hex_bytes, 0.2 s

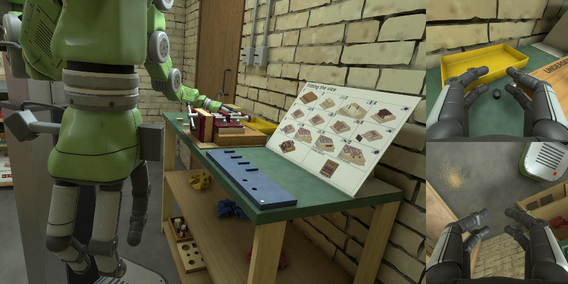R -93 191 227, 0 100 1, 7 -1 100, 27, tips 18 -22 147, 18 22 147, -18 22 147, -18 -22 147. L 141 249 1280, 94 31 -15, -15 0 -99, 30, tips 18 23 146, 18 -23 147, -18 -23 146, -18 23 147. Base. Camera 1153, 2 29 96, 100 -8 0

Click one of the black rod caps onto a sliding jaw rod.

800800800800800800C8980080080080080080080080080080080080075280C845806813813C37800800800800800800800800800800800800800800800
